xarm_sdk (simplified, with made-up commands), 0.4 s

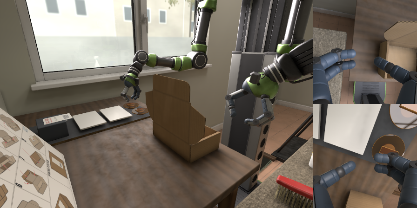R 535 -327 115, 7 -9 -99, -91 -40 -3, 33, tips 0 -26 129, 12 24 130, -12 25 131. L 468 255 191, 50 -12 -86, 0 -99 14, 32, tips 0 25 129, 12 -24 131, -12 -24 130. Base. Camera 926 486 410, -54 -77 -34, -82 58 -2
right.set_servo_cartesian([534.8, -326.7, 114.8, -178.3, -6.3, -66.3])
right.set_gripper_position(221)
right.move_thumb(0.0, -25.6, 129.3)
right.move_index(11.5, 24.1, 130.2)
right.move_middle(-11.5, 24.5, 130.5)
left.set_servo_cartesian([468.3, 255.5, 191.4, 171.1, -29.7, 4.2])
left.set_gripper_position(219)
left.move_thumb(0.0, 25.3, 129.4)
left.move_index(11.5, -24.3, 130.5)
left.move_middle(-11.5, -24.2, 130.5)
base.move(0.0, 0.0, 0.0)

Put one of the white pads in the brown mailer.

right.set_servo_cartesian([584.3, -388.2, 92.4, -179.1, -1.7, -85.1])
right.set_gripper_position(218)
right.move_thumb(0.0, -26.0, 129.3)
right.move_index(11.5, 23.6, 130.1)
right.move_middle(-11.5, 23.8, 130.1)
left.set_servo_cartesian([468.4, 255.5, 191.2, 171.1, -29.7, 4.2])
left.set_gripper_position(220)
left.move_thumb(0.0, 25.7, 129.5)
left.move_index(11.5, -24.4, 130.4)
left.move_middle(-11.5, -23.7, 130.4)
base.move(0.0, -0.1, 0.0)
